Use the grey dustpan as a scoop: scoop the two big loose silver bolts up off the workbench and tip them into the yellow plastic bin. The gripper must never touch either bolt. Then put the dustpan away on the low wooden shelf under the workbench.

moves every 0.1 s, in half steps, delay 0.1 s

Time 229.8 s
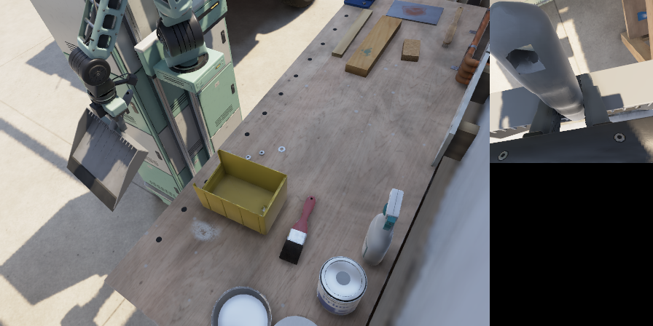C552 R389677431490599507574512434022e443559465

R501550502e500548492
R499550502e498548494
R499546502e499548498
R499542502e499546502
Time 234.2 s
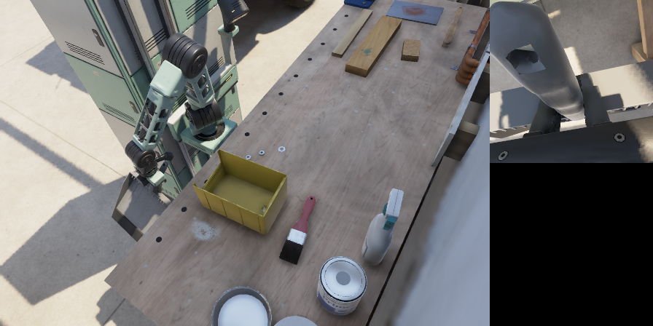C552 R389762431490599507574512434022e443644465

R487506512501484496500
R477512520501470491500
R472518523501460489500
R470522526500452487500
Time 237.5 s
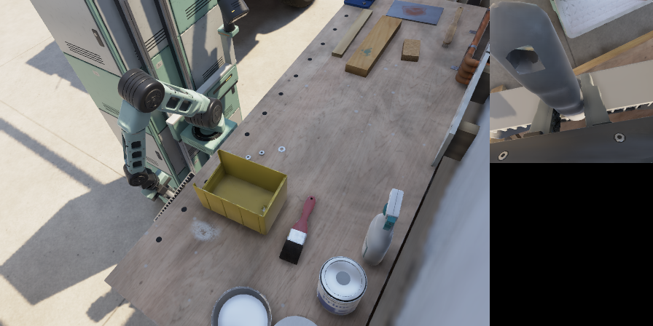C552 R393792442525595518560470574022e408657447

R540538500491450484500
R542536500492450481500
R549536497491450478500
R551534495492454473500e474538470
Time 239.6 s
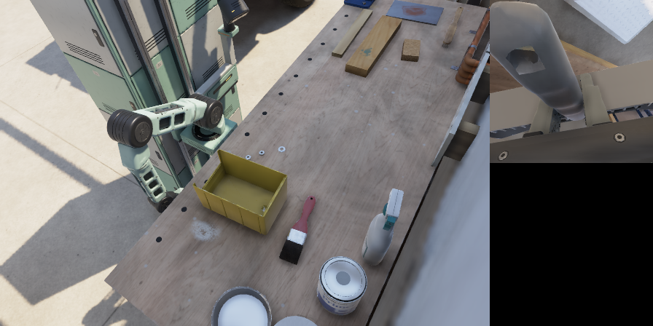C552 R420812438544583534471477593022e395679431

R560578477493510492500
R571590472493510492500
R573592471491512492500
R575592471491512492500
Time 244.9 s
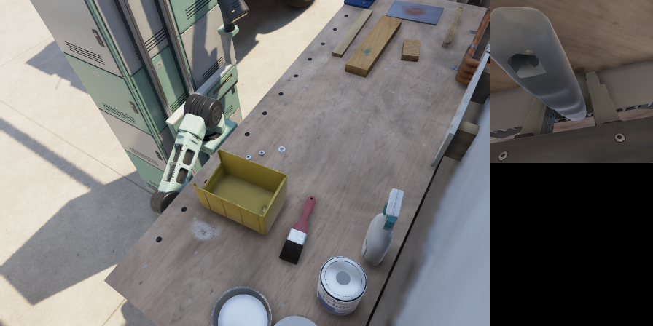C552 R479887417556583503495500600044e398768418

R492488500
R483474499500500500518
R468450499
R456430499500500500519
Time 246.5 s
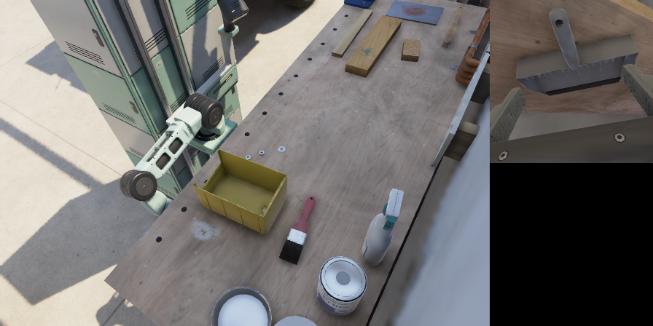C552 R459858416556583502495500600110e382737420

hold
hold
hold
hold
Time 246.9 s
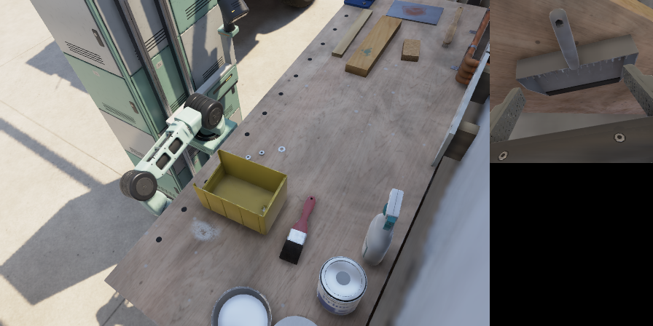C552 R459858416556583503495500600110e382737420

hold
hold
hold
hold
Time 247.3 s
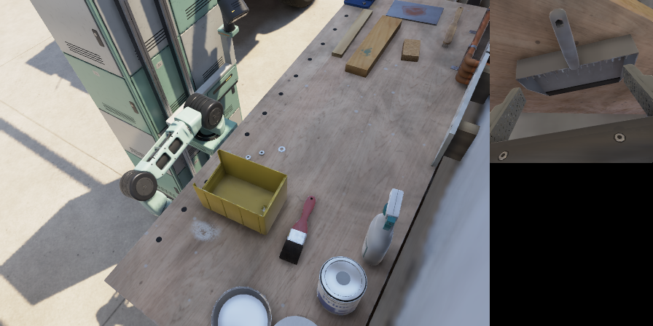C552 R459858416556583503495500600110e382737420

done
